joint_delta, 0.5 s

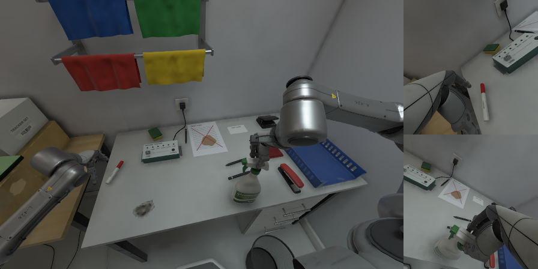R joints 46 77 -30 142 -109 100 -98, 396 -262 1003, -17 4 -99, 96 -23 -17, 19, tips 16 33 133, 26 68 136, 6 69 135, -11 69 131. L joints 15 49 -22 117 30 -76 41, 599 357 839, 0 0 -100, -100 0 0, 104, tips 9 10 133, 25 -112 135, 6 -113 135, -11 -113 131. Torso joints 709. Base. Head -11 43. Camera 137 -17 1413, 72 -15 -68, -20 -98 0

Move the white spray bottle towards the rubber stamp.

R545508523484558524493485t502526490i497483494m500491496r500497499 L499500500500500501500500 B500500500
